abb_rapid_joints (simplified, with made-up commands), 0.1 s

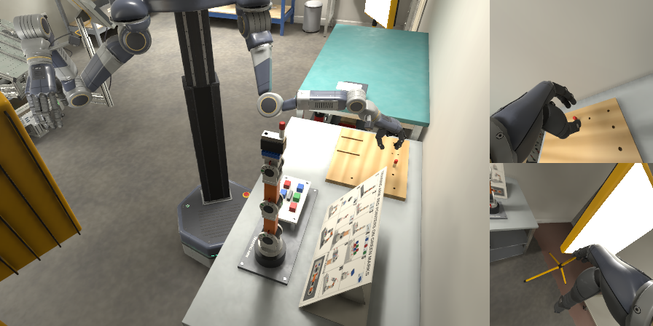R joints 83 60 -29 112 69 -115 -2, 348 -437 470, 0 0 -100, 100 0 0, 96, tips 15 -12 123, 21 106 124, 4 106 125, -13 107 122, -28 104 102. L joints 11 38 58 73 -37 -46 7, 439 639 192, 7 19 -98, -33 -92 -20, 33, tips 15 -23 124, 23 -71 125, 6 -71 125, -10 -40 66, -22 -39 60. Torso joints 713. Base. Camera 1245 -67 972, -73 14 -67, 22 98 -3
T_ROB_R: MoveAbsJ [83.5,59.9,-29.5,111.6,69.0,-115.3,-2.1], v10, fine, tool0;
T_ROB_R: g_MoveTo 96.0;
T_ROB_R: Set_thumb [14.9,-12.0,123.1];
T_ROB_R: Set_index [21.1,105.7,124.2];
T_ROB_R: Set_middle [3.9,106.3,125.3];
T_ROB_R: Set_ring [-12.6,106.7,121.6];
T_ROB_R: Set_little [-28.2,104.4,102.2];
T_ROB_L: MoveAbsJ [10.9,37.7,57.6,73.0,-36.6,-46.1,7.4], v10, fine, tool0;
T_ROB_L: g_MoveTo 32.5;
T_ROB_L: Set_thumb [14.6,-23.3,123.9];
T_ROB_L: Set_index [23.3,-70.7,125.2];
T_ROB_L: Set_middle [5.9,-71.0,125.4];
T_ROB_L: Set_ring [-9.7,-39.9,66.3];
T_ROB_L: Set_little [-21.5,-38.9,59.7];
Set_torso [713.5];
Set_base [0.0,0.0,0.0];

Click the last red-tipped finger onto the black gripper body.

T_ROB_L: MoveAbsJ [18.8,38.8,57.5,63.6,-37.6,-38.4,8.0], v400, fine, tool0;
T_ROB_L: g_MoveTo 32.2;
T_ROB_L: Set_thumb [14.7,-23.1,123.9];
T_ROB_L: Set_middle [6.8,-70.4,124.7];
T_ROB_L: Set_little [-21.7,-38.9,59.3];
Set_base [0.2,-0.1,0.0];
